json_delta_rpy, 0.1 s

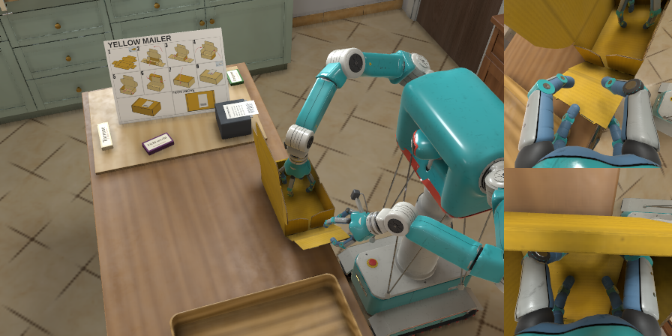R 550 -55 16, 1 0 -100, -74 67 -1, 67, tips 0 -39 123, 41 0 123, 0 41 123, -40 0 123. L 534 219 117, 55 -50 -67, -49 -84 23, 49, tips 0 34 123, 34 0 123, 0 -28 122, -44 0 124. Base. Camera 986 1001 1329, -18 -66 -73, -96 28 -2

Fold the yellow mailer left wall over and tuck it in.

{"right": {"grip": 0.42}, "left": {"position": {"x": 1.0, "y": -4.9, "z": 8.6}, "rotation": {"roll": -4.2, "pitch": 2.7, "yaw": 7.0}, "grip": 0.45, "middle": {"middle_x": 0.0, "middle_y": -2.2, "middle_z": 0.0}, "ring": {"ring_x": 1.8, "ring_y": 0.0, "ring_z": -0.4}}}
